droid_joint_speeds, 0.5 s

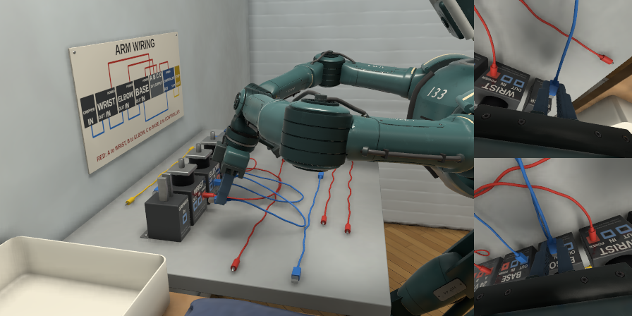R joints 98 16 -100 82 -101 79 -102, 566 -47 82, 34 -6 -94, 17 98 0, 14. L joints 102 33 -100 98 -101 82 -99, 532 141 103, 33 9 -94, -26 97 1, 14. Torso joints 296. Base. Camera 263 921 483, 27 -90 -34, -96 -27 -3

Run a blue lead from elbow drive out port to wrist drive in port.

[-0.11, -0.04, -0.03, -0.10, -0.04, -0.18, -0.36, 1.00, 0.00, 0.08, -0.02, -0.01, 0.06, -0.19, -0.57, 1.00, -0.001, 0.000, 0.000, 0.000]
